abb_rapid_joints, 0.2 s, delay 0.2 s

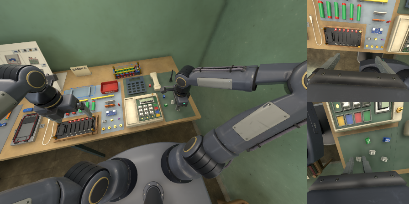R joints 49 18 65 125 -42 62 -46, 336 -210 58, 0 -1 -100, 100 -6 0, 25. L joints -28 -11 -19 115 -24 79 15, 301 265 178, 0 0 -100, 0 -100 0, 110. Torso joints 408. Base. Head -12 57. Camera 39 -14 606, 53 -11 -84, -20 -98 0
T_ROB_R: MoveAbsJ [49.2,18.1,65.2,124.7,-42.2,61.6,-45.6], vmax, fine, tool0;
T_ROB_R: g_MoveTo 25.5;
T_ROB_L: MoveAbsJ [-27.6,-10.9,-18.5,115.3,-23.6,79.5,14.8], vmax, fine, tool0;
T_ROB_L: g_MoveTo 110.0;
Set_torso [408.3];
Set_base [0.0,0.0,0.0];
Set_head [-11.6,57.2];

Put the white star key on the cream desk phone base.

T_ROB_R: MoveAbsJ [50.8,18.4,60.4,125.7,-44.1,57.5,-38.3], vmax, fine, tool0;
